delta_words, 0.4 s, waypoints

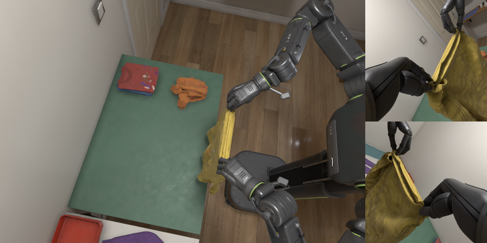R 226 701 321, -27 95 -14, -83 -31 -46, 1, tips 10 32 105, 14 45 106, 4 46 107, -11 39 103, -23 40 92. L 186 701 119, -20 95 24, 60 31 -74, 0, tips 11 -37 104, 20 -47 106, 3 -49 105, -10 -39 101, -24 -42 91. Base. Camera 1155, 6 93 36, 100 -7 0

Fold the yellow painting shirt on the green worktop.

R down 11 away 1 tipaway 0 close 1t505524491i502486494m500492496r500499500l500500500 L down 11 away 1t504484493i497513495m501505498r500500500
